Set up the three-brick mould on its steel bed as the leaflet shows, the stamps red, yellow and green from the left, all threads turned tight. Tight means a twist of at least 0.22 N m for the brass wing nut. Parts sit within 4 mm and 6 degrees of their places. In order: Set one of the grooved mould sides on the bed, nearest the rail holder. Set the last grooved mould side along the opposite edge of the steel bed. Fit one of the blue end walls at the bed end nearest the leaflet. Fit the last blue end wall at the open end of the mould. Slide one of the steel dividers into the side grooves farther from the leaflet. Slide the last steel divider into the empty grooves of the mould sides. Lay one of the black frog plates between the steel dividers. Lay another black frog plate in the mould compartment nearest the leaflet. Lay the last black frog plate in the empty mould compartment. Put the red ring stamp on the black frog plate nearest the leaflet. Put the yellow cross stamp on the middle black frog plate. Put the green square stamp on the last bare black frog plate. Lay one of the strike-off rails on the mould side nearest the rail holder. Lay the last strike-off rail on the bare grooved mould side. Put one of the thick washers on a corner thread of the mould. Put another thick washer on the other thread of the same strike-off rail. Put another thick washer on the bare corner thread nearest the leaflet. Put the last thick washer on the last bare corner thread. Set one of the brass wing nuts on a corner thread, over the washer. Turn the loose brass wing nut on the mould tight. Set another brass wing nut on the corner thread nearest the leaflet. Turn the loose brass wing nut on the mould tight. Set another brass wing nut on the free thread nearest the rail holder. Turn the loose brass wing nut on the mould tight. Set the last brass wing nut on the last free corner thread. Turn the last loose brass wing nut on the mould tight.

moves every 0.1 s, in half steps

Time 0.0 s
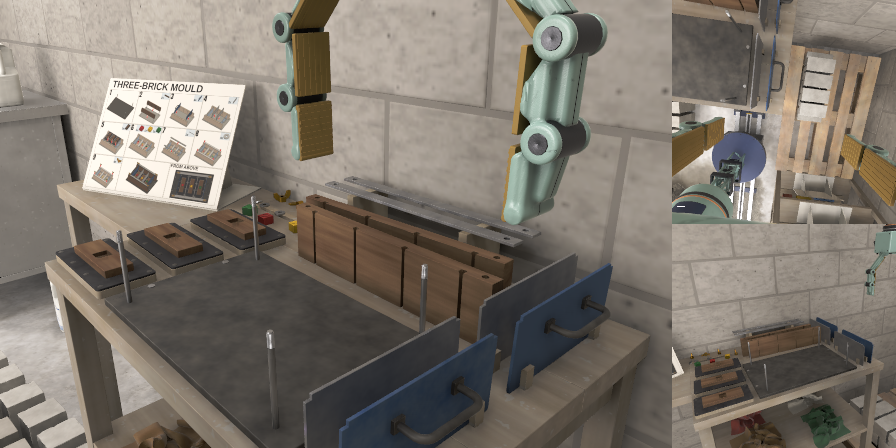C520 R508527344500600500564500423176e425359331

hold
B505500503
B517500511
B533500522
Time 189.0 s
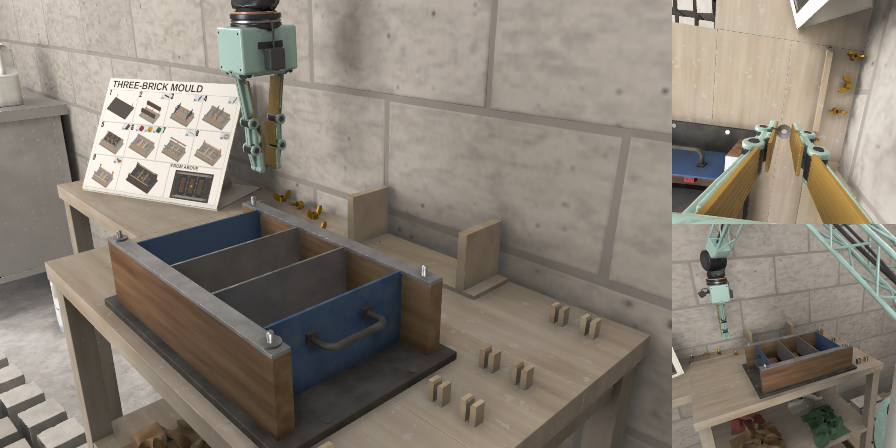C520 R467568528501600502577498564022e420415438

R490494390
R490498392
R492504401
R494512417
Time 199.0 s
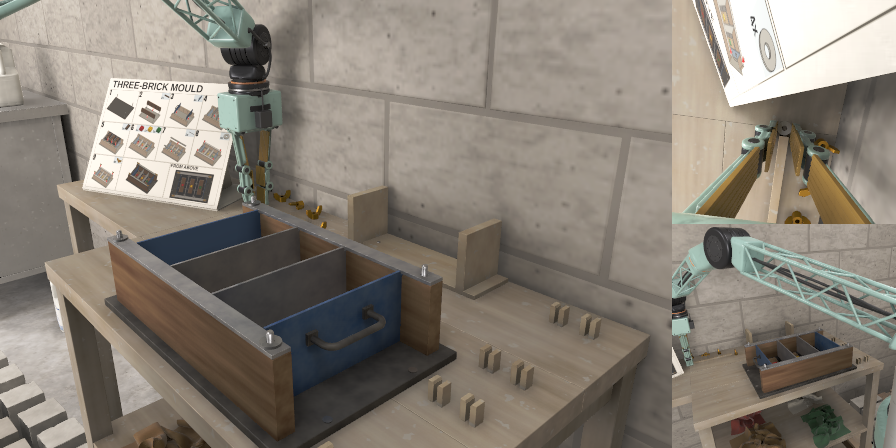C520 R454604579500600500577500564022e417474478

R500504500500500500490
hold
hold
R500492500
R501474499
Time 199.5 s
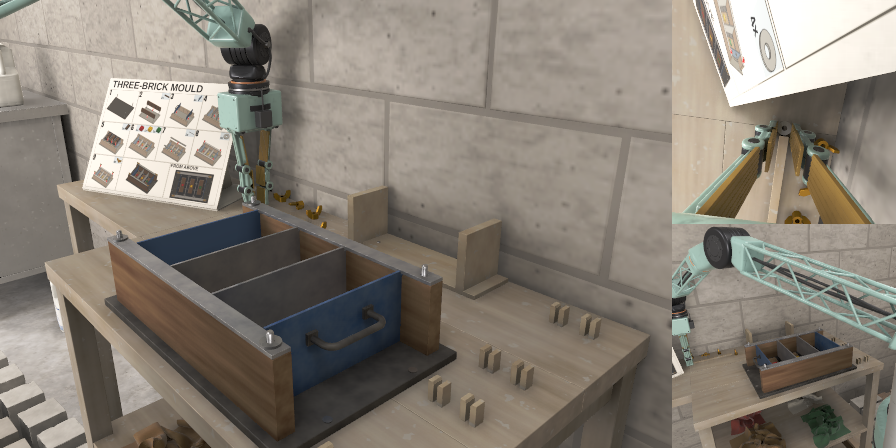C520 R454604579500600500577500564022e417473478

R503442494
R507418485
R516410462
R527418437
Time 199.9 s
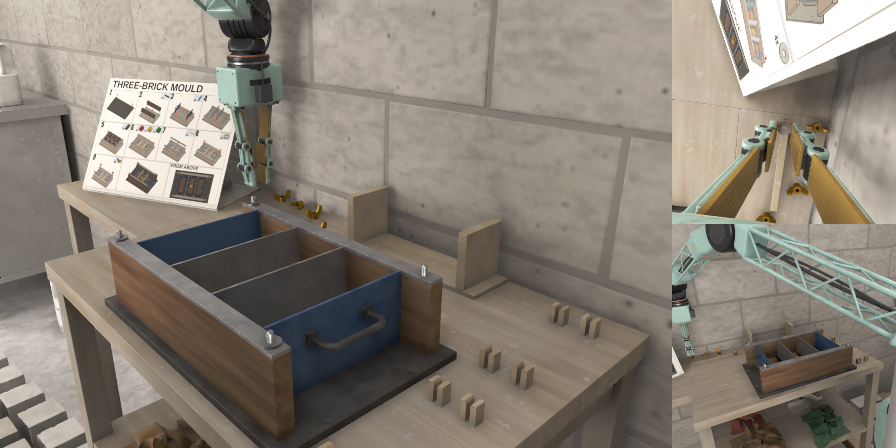C520 R457588574501600501577499564022e416461473

R537436415
R543454404
R548472397
R548478394
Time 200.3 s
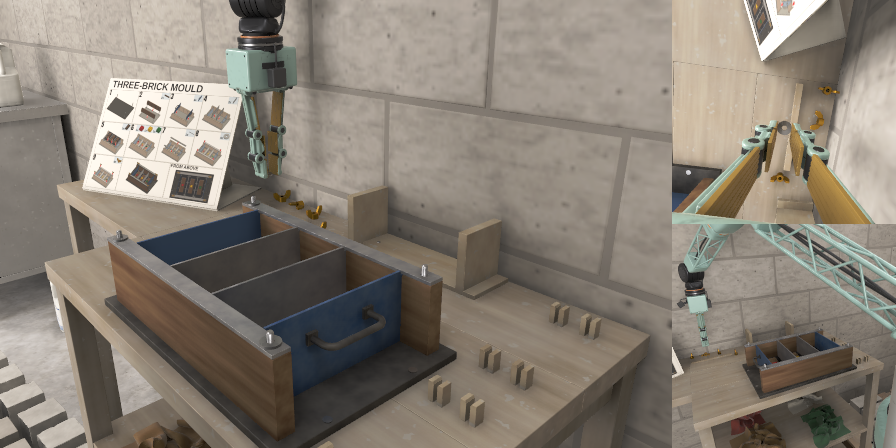C520 R465580557500600502577499564022e421442460

R546484393
R546488393
R548488394
R549488393
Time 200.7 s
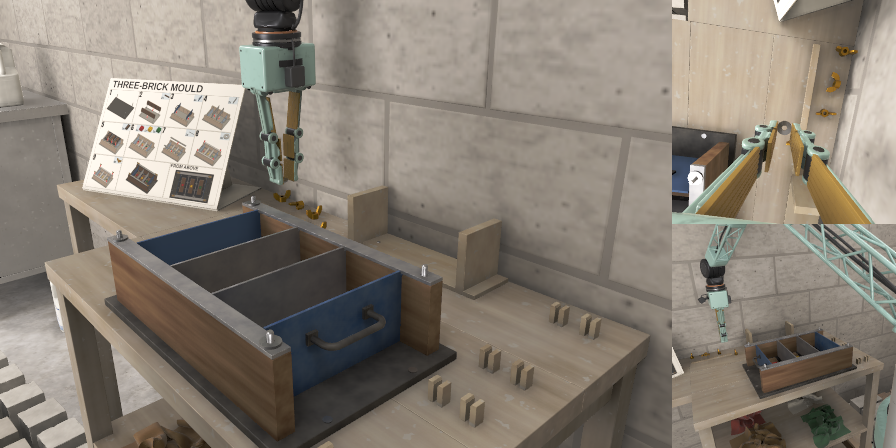C520 R476576533500600502577499564022e426428447

R548488394
R549490393
R549490393
R548488394
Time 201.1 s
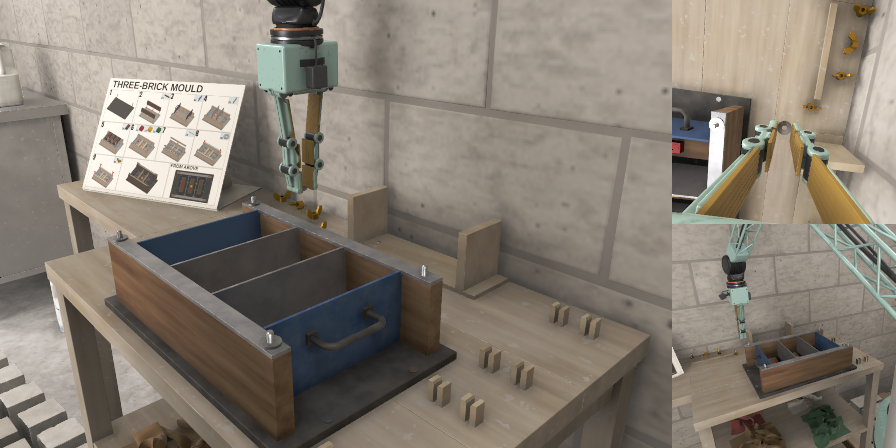C520 R486574511500600502577499564022e432419434

R548486394
R548488394
R548490394
R548490394
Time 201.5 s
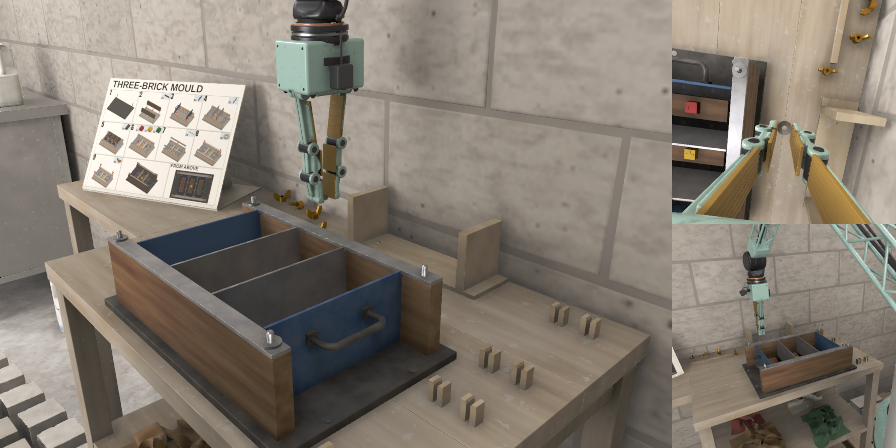C520 R495572489500600502577499564022e437411422

R549488396
R548488394
R548488394
R549488393
